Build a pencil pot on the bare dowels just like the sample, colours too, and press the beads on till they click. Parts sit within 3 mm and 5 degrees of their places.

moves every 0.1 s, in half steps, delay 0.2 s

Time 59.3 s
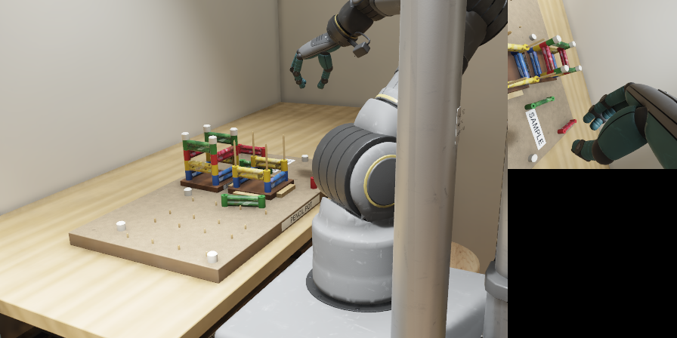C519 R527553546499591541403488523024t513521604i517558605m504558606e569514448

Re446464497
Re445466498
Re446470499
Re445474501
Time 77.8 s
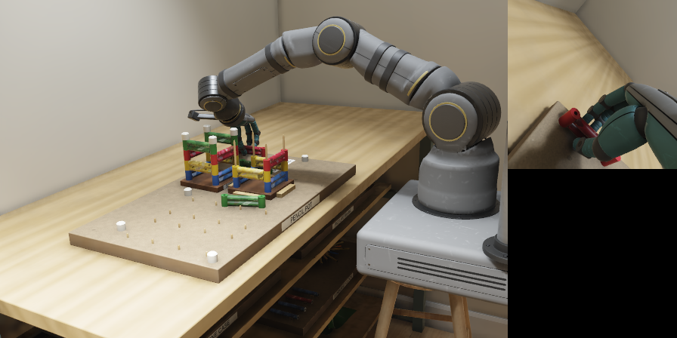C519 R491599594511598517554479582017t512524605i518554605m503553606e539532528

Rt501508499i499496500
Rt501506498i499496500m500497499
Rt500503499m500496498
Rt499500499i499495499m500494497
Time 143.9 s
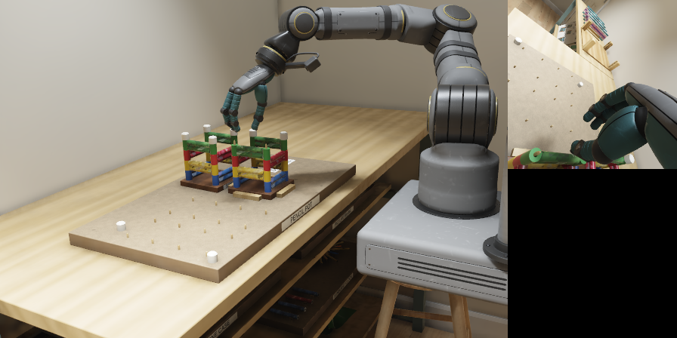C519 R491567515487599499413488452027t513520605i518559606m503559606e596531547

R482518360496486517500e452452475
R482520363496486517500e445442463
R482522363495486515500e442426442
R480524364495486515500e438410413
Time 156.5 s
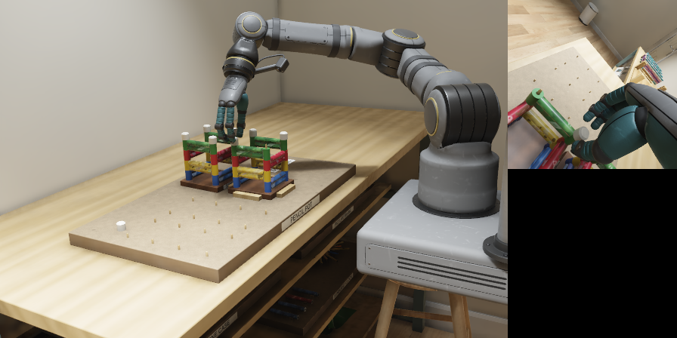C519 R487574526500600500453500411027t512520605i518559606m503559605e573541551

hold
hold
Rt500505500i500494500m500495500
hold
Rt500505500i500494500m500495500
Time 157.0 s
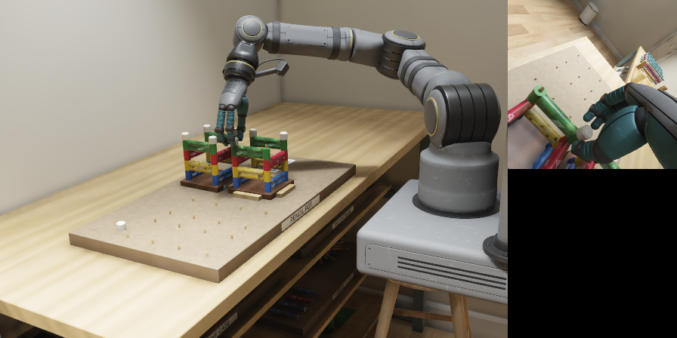C519 R486575526500600500453500411027t512520605i518559606m503559605e573542551

Rt500505500i500494500m500495500
Rt500505500i500494500m500495500
Rt500505500m500495500
Rt500502499i499497499m500500499
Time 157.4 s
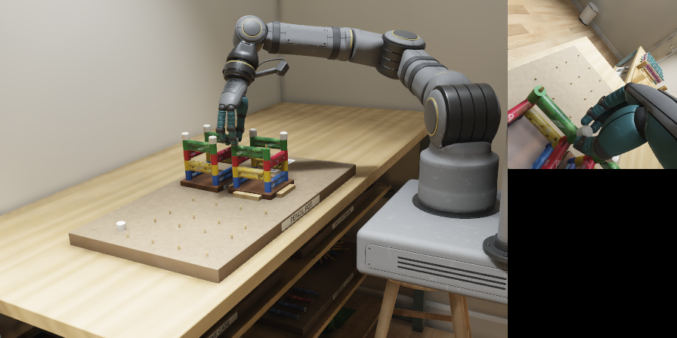C519 R486575526500600500453500411013t513526605i518552606m503552605e573542551

Rt501506498i499495498m500499499
Rt501508497i499494498
Rm500497499
R500498500t501508498i500494498
R500494500
Ri499493498
R500494500
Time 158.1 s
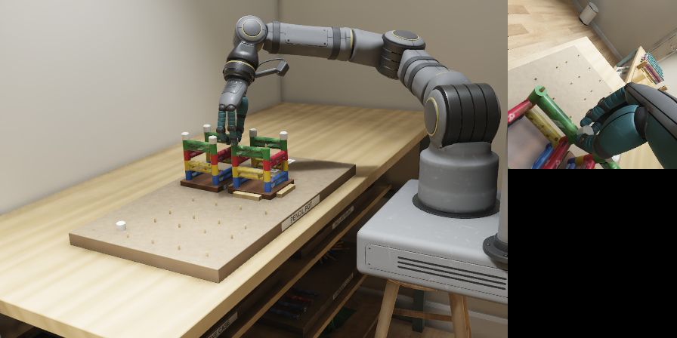C519 R486575526500600500453500411009t513528604i518550606m503551605e573542551

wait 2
Ri500494498
Rt501509497
Rt500505499i500497499m500499500
R500502500t500499500i499500500m500500501
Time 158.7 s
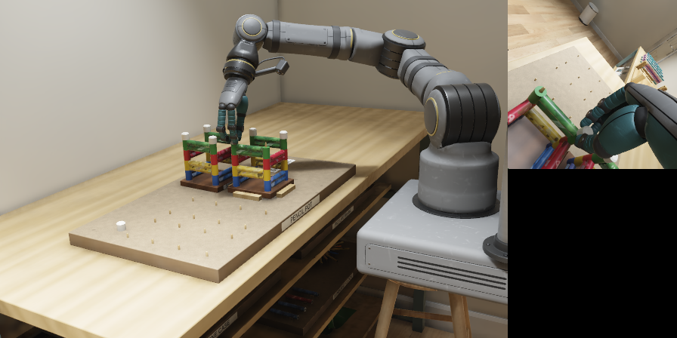C519 R487575526500600500453500411009t513528605i517549606m503550605e573542551

Ri499501500m500501500
R500504500t500498500i500502500m500502500
Rt500498500i500502500m500503499
Rt500497500i500503500m500503500
Rt500494500i500510499m500507500
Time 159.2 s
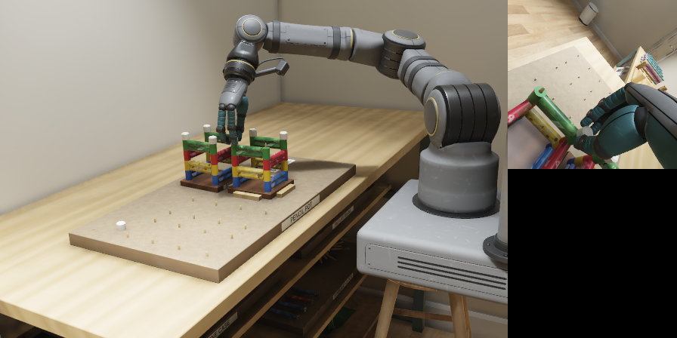C519 R487575526500600500453500411013t512526605i517551606m503551605e573542551

Ri500508499m500505500
Ri500505500
Ri500501500m501501500
R500484500
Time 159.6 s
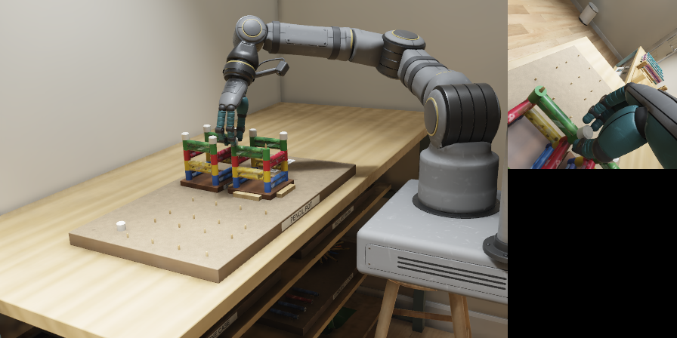C519 R486575526500600500453500412024t512521605i518558605m503557605e573542551

R498456501
R483442486498510501500e487480491
R449450459495528504500
R420474432492544507500
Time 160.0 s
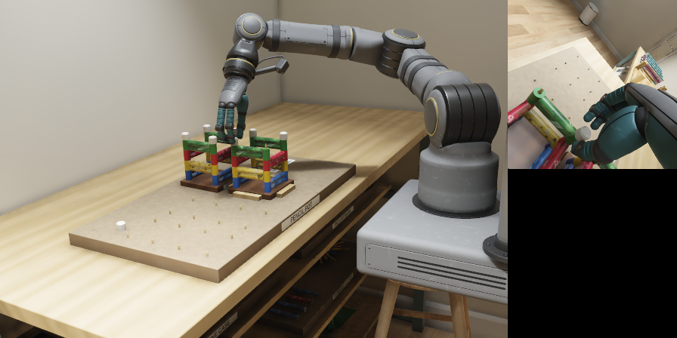C519 R486573526500600500453500411026t512520605i518559605m504558605e573541551

R400494415494552508500
R395508409494552508500
R392516408495550510500e440468462
R393522410495546510500e435470456
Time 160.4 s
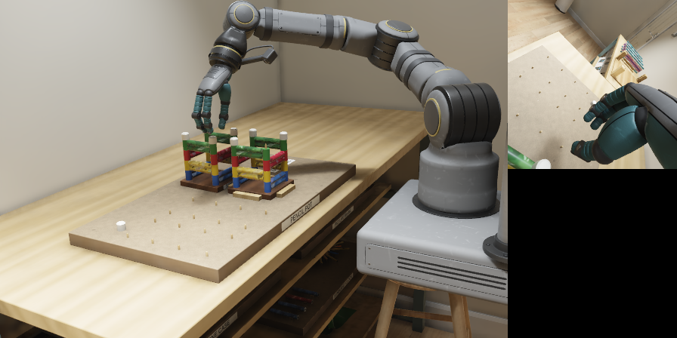C519 R475567517498600497437496423026t512520605i518559605m504558605e567536548

R395526409495546510500e432468445
R396530410496548511500e428460432
R397536412496552511500e427456415
R409538422498550513500e434456409
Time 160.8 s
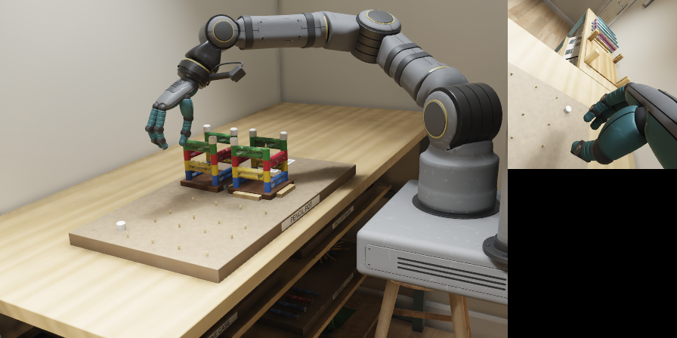C519 R457570502493600496418492444026t512520605i518559605m504558605e556530541

R429538437499546511500e450462414
R455532460501534510500e467472434
R473524478501522507500e481482456
R488516492e490492477
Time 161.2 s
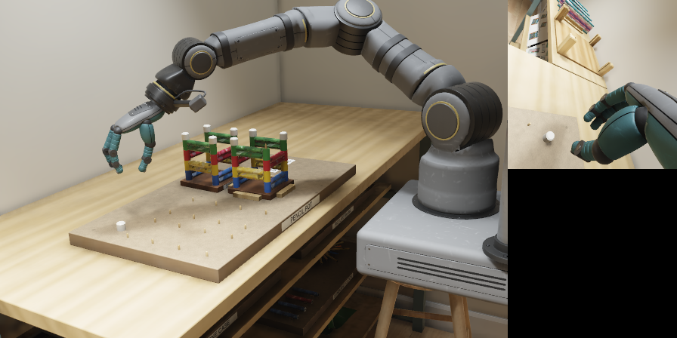C519 R441576488486599498406486470026t512520605i518559605m504558605e544523526

Re495496491
hold
hold
hold
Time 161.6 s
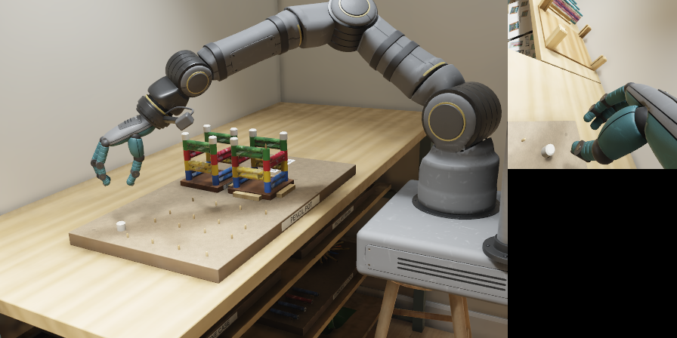C519 R437580485483599500404484479026t512520605i518559605m504558605e541521521

hold
R498508501499510496500
R496518501499520490500
R492538499498534483500
R490556501497544479500
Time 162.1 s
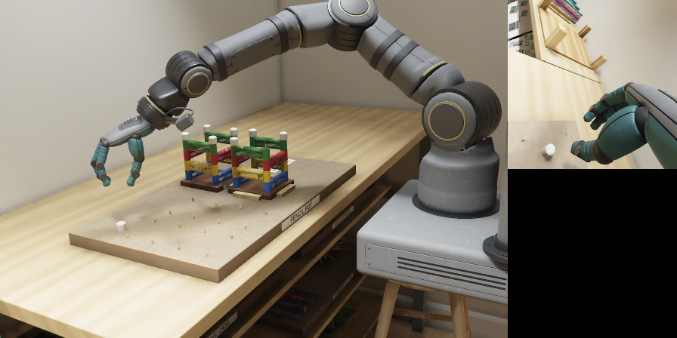C519 R437580485484599500403484480026t512520605i518559605m504558605e541521520

R490572501497546479500
R493576501497540481500
R496566501498526489500
R500550500
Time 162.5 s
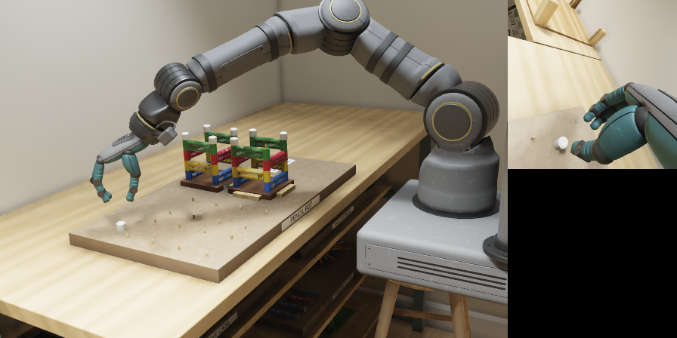C519 R436587485493600501400493499026t512520605i518559605m504558605e536523513

R501532502
R501520502
R501510502
hold
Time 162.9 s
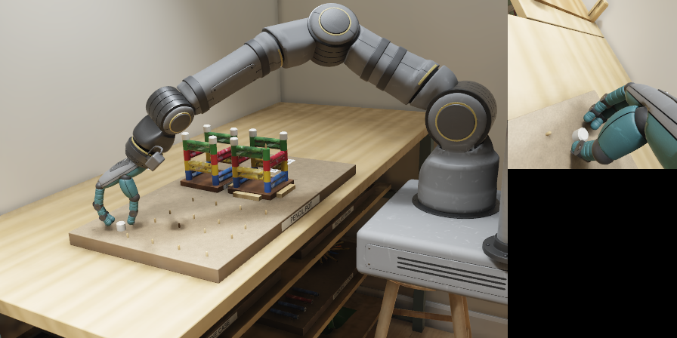C519 R435599485500600500401500514026t512520605i518559605m504558605e532526510

hold
hold
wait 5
Rt501505500i501498500m500497500
hold
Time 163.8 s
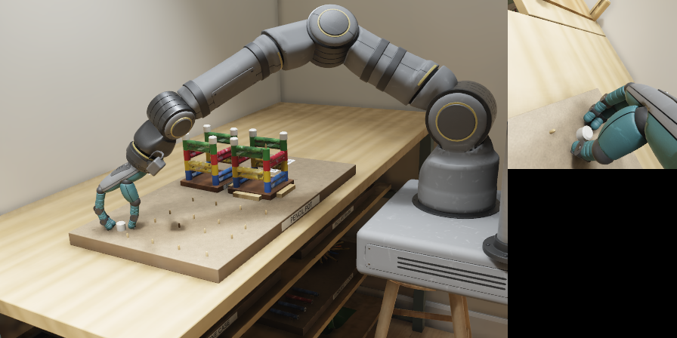C519 R435600485500600500401500513026t512520605i518559605m504558605e531527510

Rt501505500i500498500
Rt501504500i500498501m500497501
Ri500498500
Ri500498500m500497500
Rt500501500i500497500m500496500
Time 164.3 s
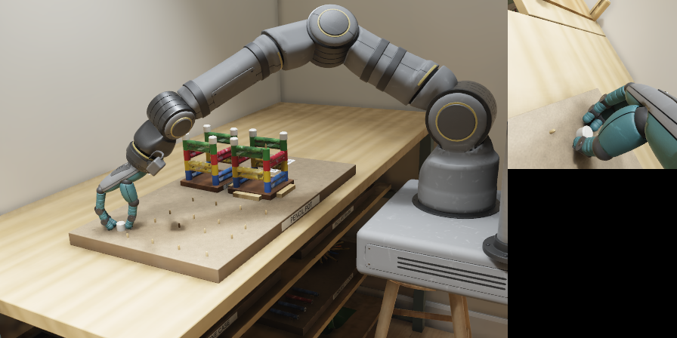C519 R435600485500600500401500513018t513525605i518557606m504555605e531527510

Rm500497499
Ri500498500
Ri500497499m500498499
Rt500502499i500496499m499497499
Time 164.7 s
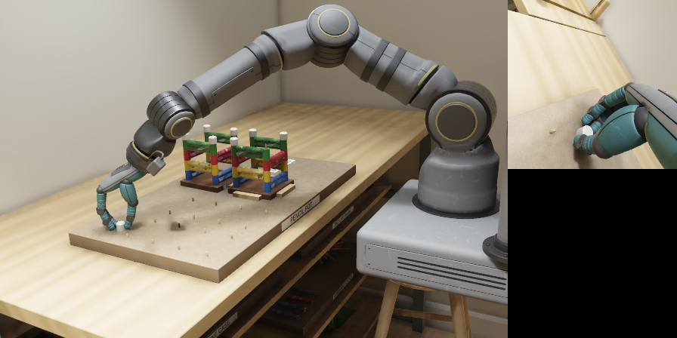C519 R435600485500600500401500513014t513527605i518555606m504552606e531527510

hold
Rt500503499m499497500
R501494502t499503499
R505470503t499504499m501498500
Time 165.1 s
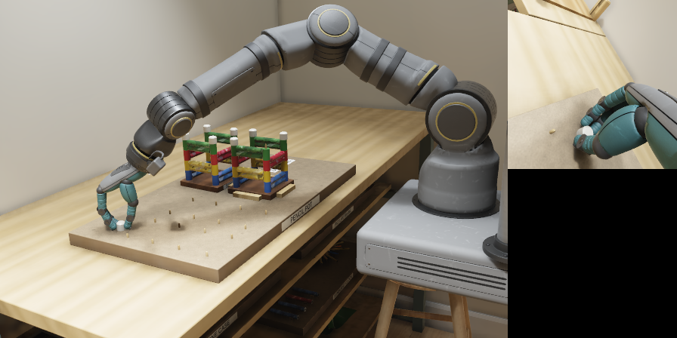C519 R435600485500600500401500513011t513527605i518551605m503550605e531527510

R514444507500506500500t499504499
R537420518500524500500e541448502
R562414531500544500500
R586420545499560498500
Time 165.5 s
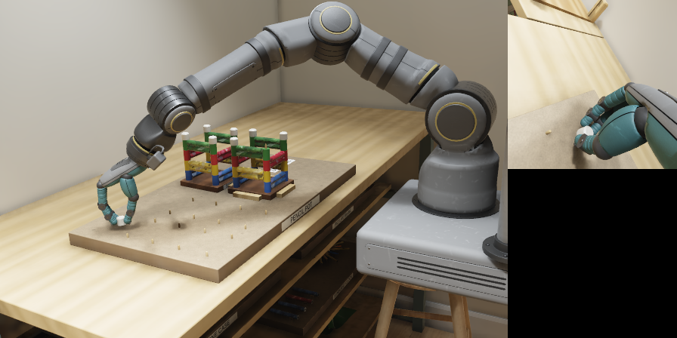C519 R436596485500600500401500514010t513528604i518550605m503550606e533525510

R601430553499566498500
R613442558499566498500
R619448561500566500500
R623456563502564499500
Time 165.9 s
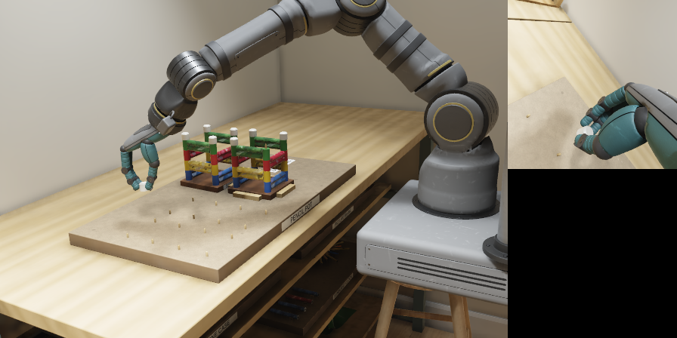C519 R448583491500600499409500542010t513528604i518550605m503550606e544512508

R623460563502564499500
R624466564500564497500
R623472563499566498500
R619478561499568498500
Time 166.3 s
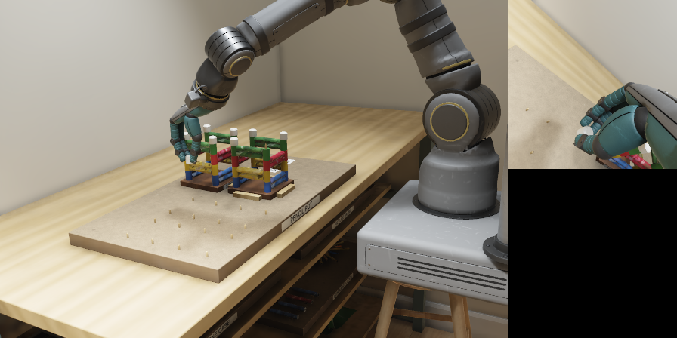C519 R466575500499600500428500569010t513528604i518550605m503550606e561500501

R612484556500568497500
R593490546500566497500
R572496538500558497500
R546502526499544498500
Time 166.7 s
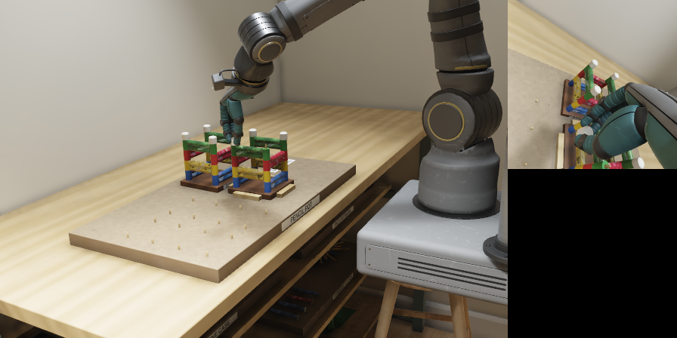C519 R487571510499600500459500591010t513528604i518550605m503550606e575495490

R530504516499530498500
R518506511500518500500
R511506506
R505506506502504499500
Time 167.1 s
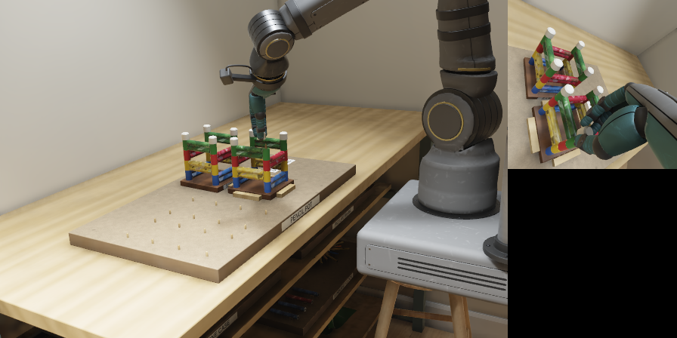C519 R499570516500600499492501600010t513528604i518550605m503550606e577495487

hold
hold
hold
hold
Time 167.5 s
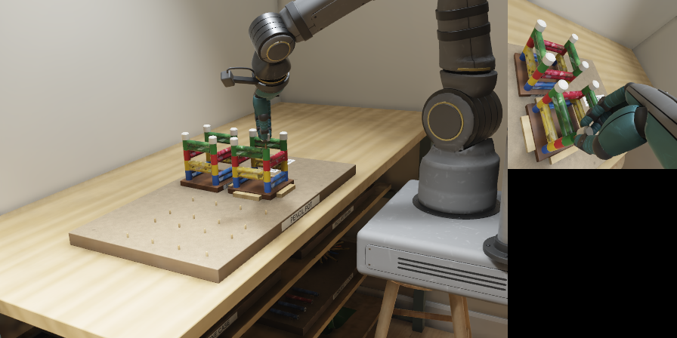C519 R501571517500600500496500600010t513528604i518550605m503550606e577495488

hold
hold
R498500501
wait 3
R500502500506500492500
R498504501514500485500
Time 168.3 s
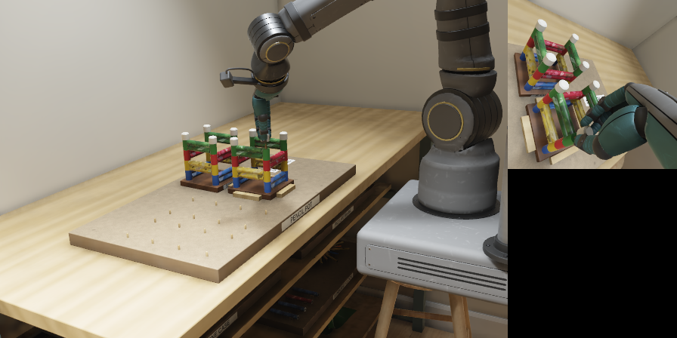C519 R500571517500600500496500600010t513528604i518550605m503550606e577495488

R497506500514500485500
R498506501509500492500
hold
R501504502
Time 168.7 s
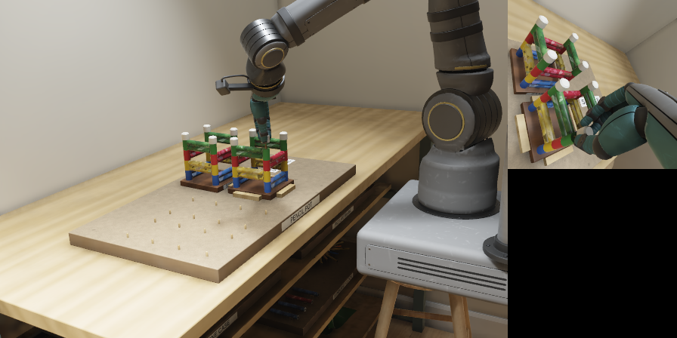C519 R500572517507600506496494600010t513528604i518550605m503550606e573496491

R500504503
R500506503
R500506503
R500508500
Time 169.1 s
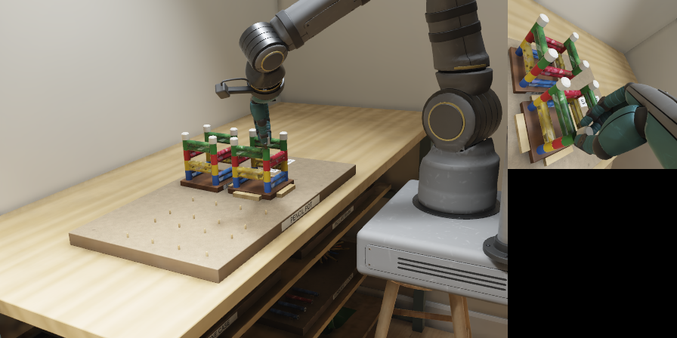C519 R500573517507599507496493600010t513528604i518550605m503550606e572496492

hold
hold
hold
hold
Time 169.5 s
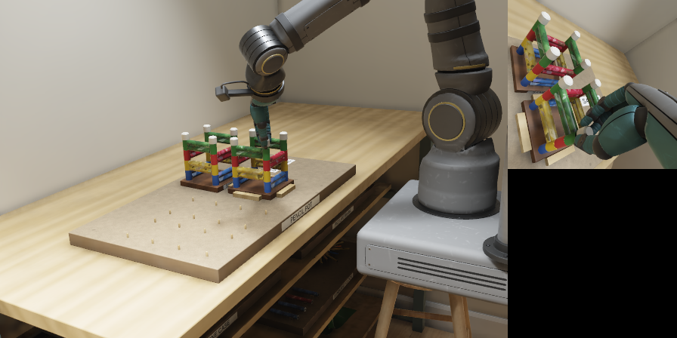C519 R500574516507600507496493600010t513528604i518550605m503550606e572496493

R500502503t499500500m500500499
R500504503t501500500m500499500
R500506503t500499500i500501500m500501500
Rt500498500i500502500m500502500
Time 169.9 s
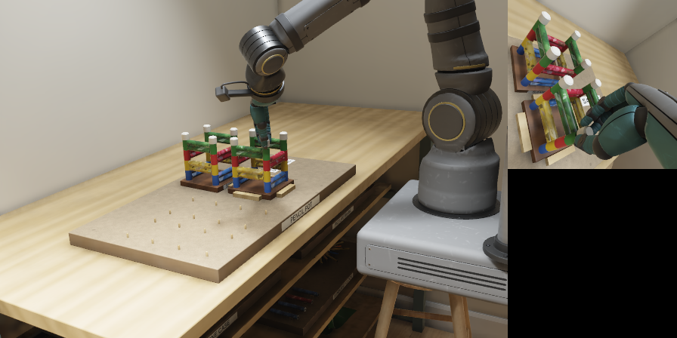C519 R500574516507600507496493600010t513528604i518550605m503550606e572496493

Rt500498500i500503500m500503500
Rt500497500i500504500m500503500
Rt500494500i500506500m500508500
Rt500495500m500506499
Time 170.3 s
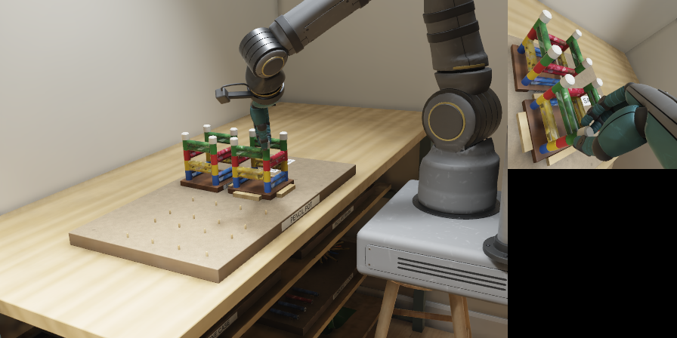C519 R500575517507600507496493600015t513525604i518552605m503553606e571496493

Ri500504500
R501496502
R503488503491500508500
R504478502483500514500
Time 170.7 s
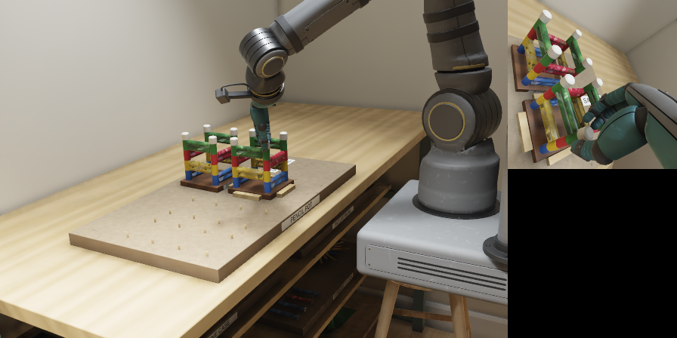C519 R500575517507600507496493600025t513520604i518558605m503559605e571496493

R507474496485500516500
R509476489492500512500
R511486482
R513494478500500506500
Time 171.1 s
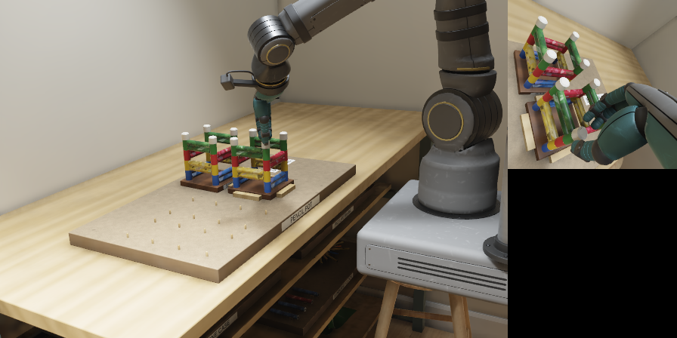C519 R501572516501600501496500600026t513520604i518559605m503559605e577495488

R511502482
R508506488
R503512495
R502514499
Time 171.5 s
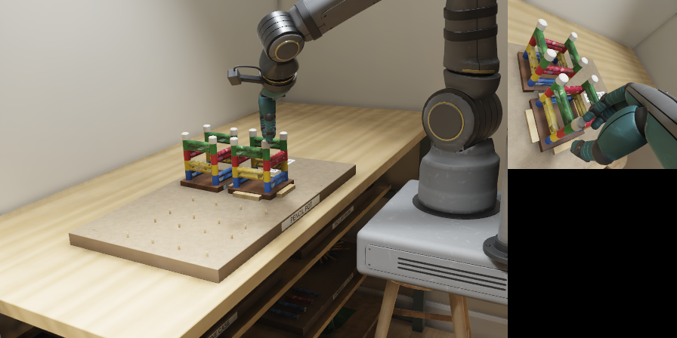C519 R503571512497600500496500600026t513520604i518559605m503559605e581495483

R498518501
R500522503
R500526503i499501501
R500528503
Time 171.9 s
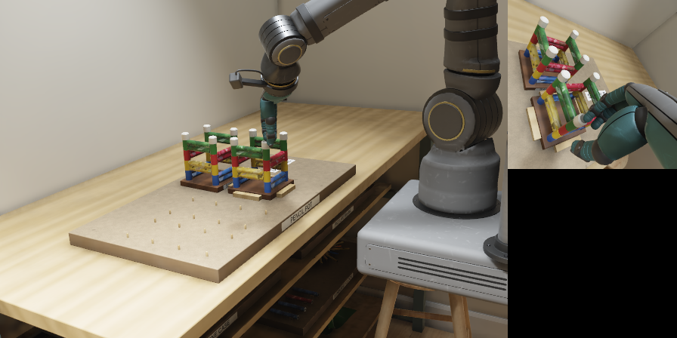C519 R503572512496600500496500600026t513520604i518558604m503559605e581495483

R500528500i500503502
R500526494
R500516494i500505503
R502504496i500505503
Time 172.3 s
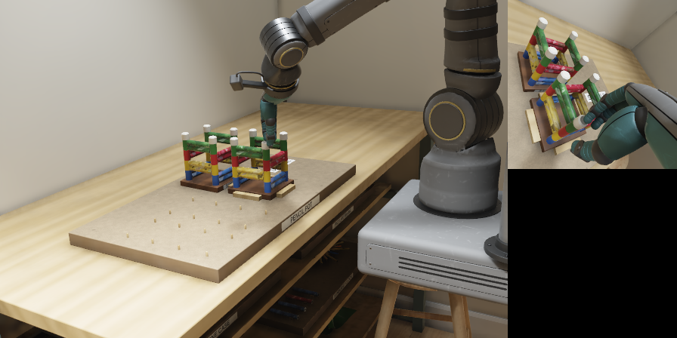C519 R503573512495600502496498600025t513520604i517556604m503559605e580495484

R500496500
R500490506e505500488
R495490515
R490490525499500496500
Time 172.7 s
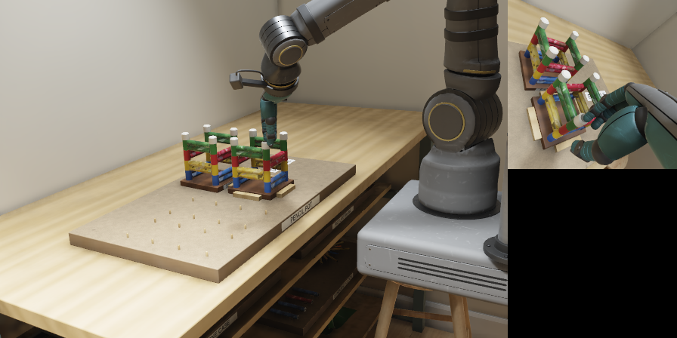C519 R503572511496600501496499600027t513520604i518559606m503559605e581495483

R487500527498500494500i500498499
R487508527499500493500
R489518518
R495522510
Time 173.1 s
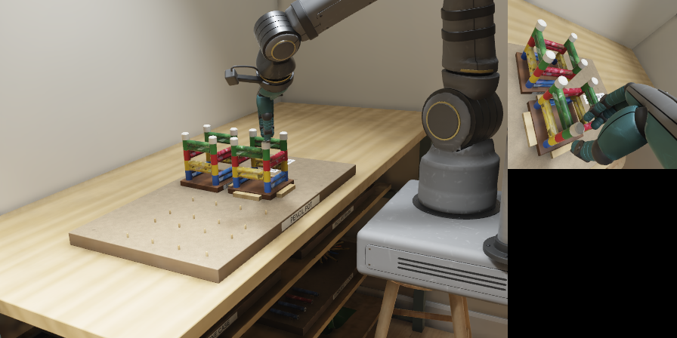C519 R502571515499600500496500600027t513520604i518560606m503559605e580495484

R498520504
R500516503
R498510501
hold
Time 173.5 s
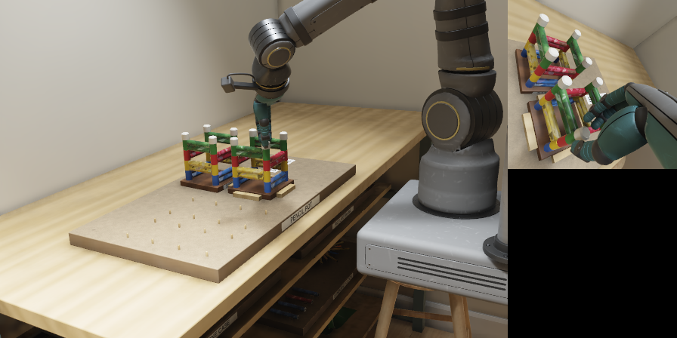C519 R501574517500600500496500600027t513520604i518559606m503559605e576495488

R500502500
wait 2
Rt500502500i500496500m500497500
Rt500504500i500494500m500495500
Rt500504500i500493500
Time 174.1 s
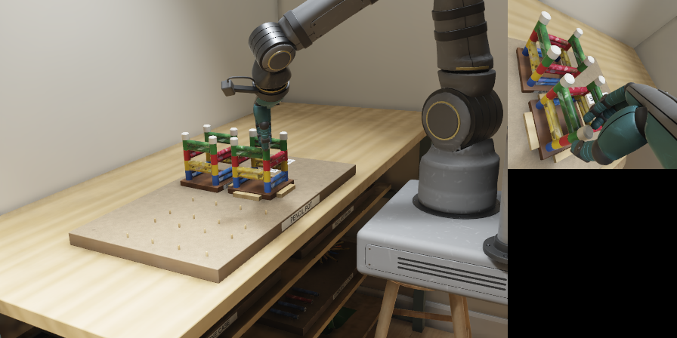C519 R501575516500600500496500600027t513520604i518559606m503559605e576495489

Rt500504500i500493499m500495500
Rt500504500i500494499m500495500
Rm500495500
Rt499504500i500499500m500495500
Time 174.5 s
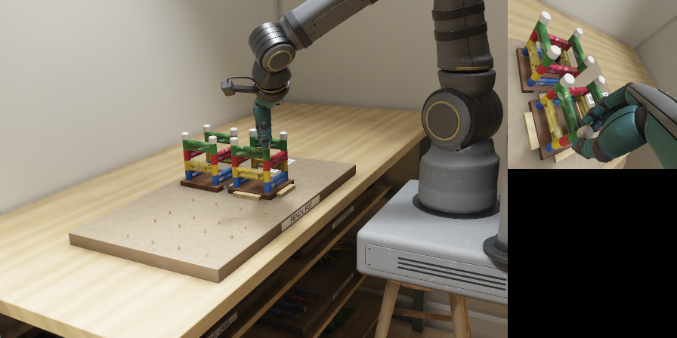C519 R501575516500600500496500600017t513524604i518552606m503554605e576495489

Rt499504500i500501500
Rt500502499i500498499m500499499
Rt501505498i500495498m500498498
Rt501506498i500493498
R500496503m500497499
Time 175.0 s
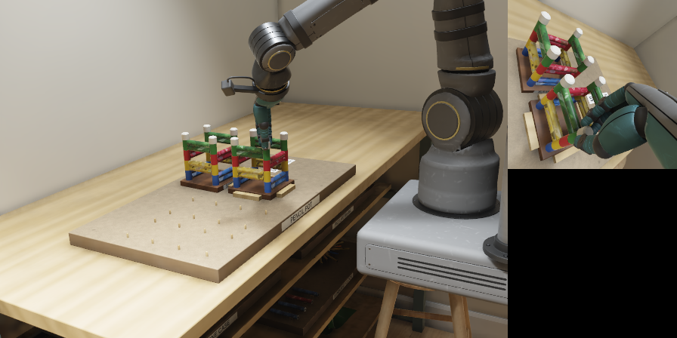C519 R501575516500600500496500600011t513527604i518550605m503550606e576495489

R501494502i499495499
R501492502t500506498
Rm501497499
hold
hold
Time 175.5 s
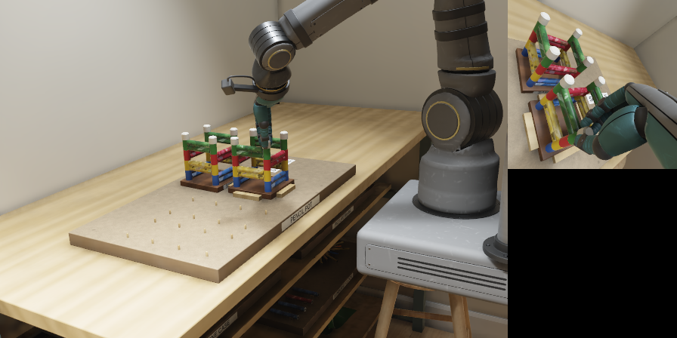C519 R501575517500600500496500600009t513528604i518549605m503550605e576495489

R498502501m500497499
R498504501t500502500i500499500m500499500
Rt500499500i500501500m500501500
Rt500499500i500501500m500502500
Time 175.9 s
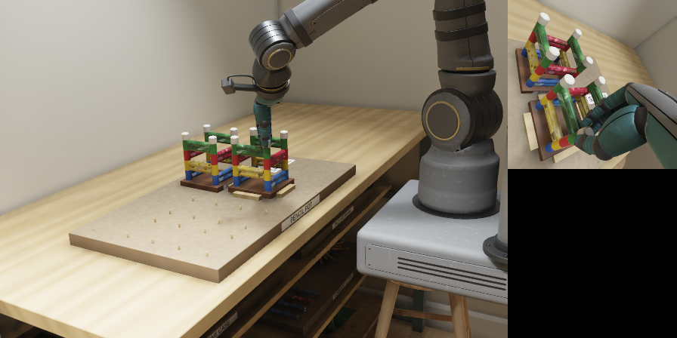C519 R501575517500600500496500600009t513528604i517549605m504550605e576495489

Rt500498500i500502500m500502500
Rt500497500i500503500m500503500
Rt500494500i500507500m500506500
Ri500508500m500506500
Ri500506500
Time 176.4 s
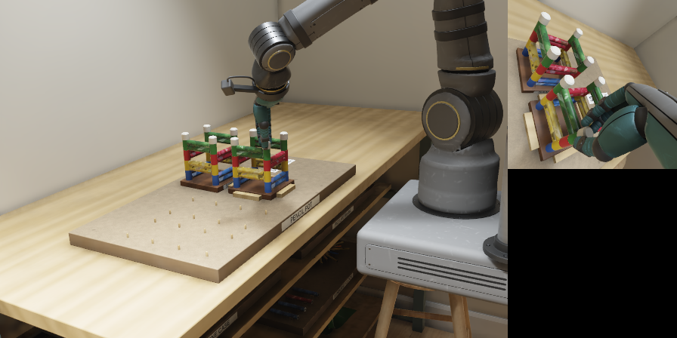C519 R501575516500600500496500600016t513525604i517552606m503553606e576495489

hold
hold
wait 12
R501474502t500498501i500502500m500502500e514498501
R507446499501500504500t500492501i500507500m500508500e533496498
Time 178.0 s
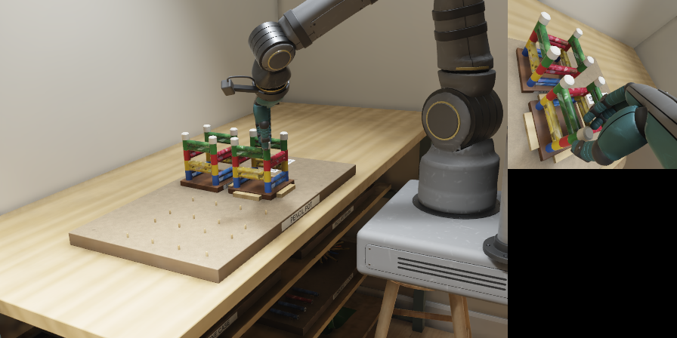C519 R501575516500600500496500600026t513520604i517559606m503559606e576495489

R530414492504500517500t500487500i500513499m500513499e586496489
R559392483510500533500i500511500
R584398475512500545500
R588428474514500544500m500502500
